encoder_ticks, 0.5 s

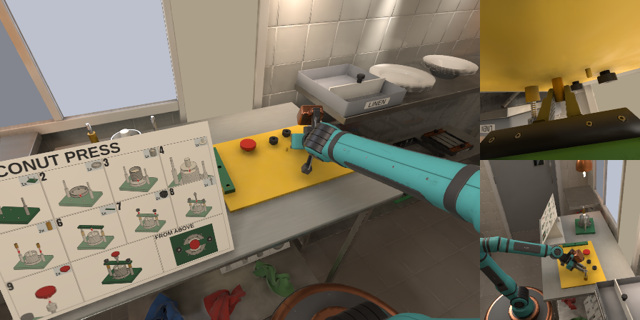R joints 1 -24 134 -49 22 58, 567 -75 39, 77 -30 -56, 36 93 -1, 18. Base. Camera 4 398 533, 70 -30 -64, -39 -92 1
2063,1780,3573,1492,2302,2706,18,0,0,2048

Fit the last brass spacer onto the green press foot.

2010,1774,3521,1581,2346,2608,10,0,0,2048
